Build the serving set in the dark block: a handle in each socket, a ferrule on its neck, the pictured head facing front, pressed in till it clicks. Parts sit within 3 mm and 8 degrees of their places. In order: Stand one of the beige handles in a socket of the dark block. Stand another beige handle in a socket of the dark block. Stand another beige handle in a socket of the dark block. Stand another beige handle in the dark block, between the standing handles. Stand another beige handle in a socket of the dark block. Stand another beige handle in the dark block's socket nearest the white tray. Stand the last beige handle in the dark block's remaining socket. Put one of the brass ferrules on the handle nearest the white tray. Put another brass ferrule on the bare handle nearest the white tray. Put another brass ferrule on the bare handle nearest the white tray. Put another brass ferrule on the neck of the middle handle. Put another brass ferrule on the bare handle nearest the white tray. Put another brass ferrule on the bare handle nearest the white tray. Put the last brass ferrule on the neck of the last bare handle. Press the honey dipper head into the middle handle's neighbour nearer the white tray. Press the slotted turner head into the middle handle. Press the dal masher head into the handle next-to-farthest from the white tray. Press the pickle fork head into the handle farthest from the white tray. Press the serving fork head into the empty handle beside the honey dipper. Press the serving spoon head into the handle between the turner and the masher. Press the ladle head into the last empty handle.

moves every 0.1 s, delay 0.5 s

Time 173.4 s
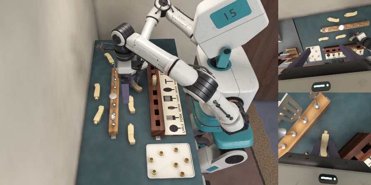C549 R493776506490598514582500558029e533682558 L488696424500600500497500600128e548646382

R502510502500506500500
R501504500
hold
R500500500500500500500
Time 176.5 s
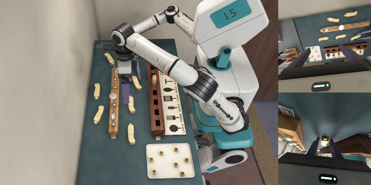C549 R496775512521564426596500528044e551706580 L488696424500600500497500600128e548646382

hold
hold
R500500500500500500478
hold
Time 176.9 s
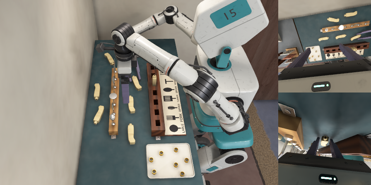C549 R496775512525564427595500532044e549707578 L488696424500600500497500600128e548646382

hold
hold
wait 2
R503492501503503500500
R507478503507510502490
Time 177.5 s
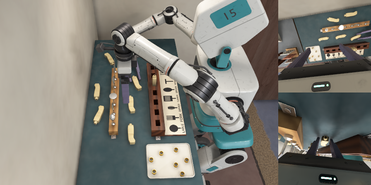C549 R496775512525564427595500533030e548707578 L488696424500600500497500600128e548646382

R513466504513517503500
R520460504517524502500
R523459503520528501500
R525462501521529499500
R526466501522530496500
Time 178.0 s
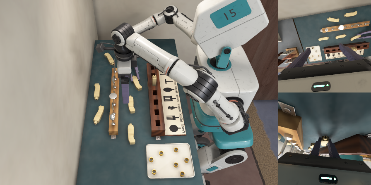C549 R497772512522567429596499529029e554704581 L488696424500600500497500600128e548646382

R527469500522531493500
R526470498522532490500e475463487
R524473497521533487500
R522475496520533484500
